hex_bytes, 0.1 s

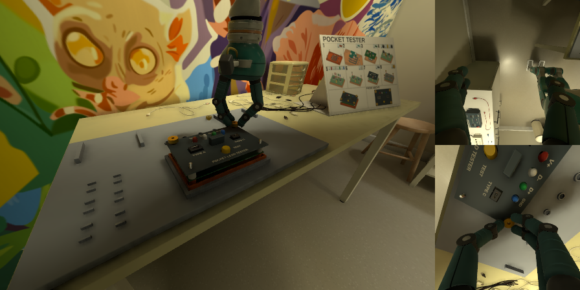R 42 132 335, -3 100 2, -92 -4 40, 10, tips 0 -14 145, 12 13 146, -12 13 146. L -557 -177 -147, 0 100 0, 86 0 52, 126, tips 0 75 145, 12 -74 147, -12 -74 147. Base. Head -31 31. Camera 209, 0 51 86, 100 0 0

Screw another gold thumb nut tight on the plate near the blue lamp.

8098038008047E7A6EFFF800800800800800800800800800800800800800800800000800800800800800800800800800800800800800800
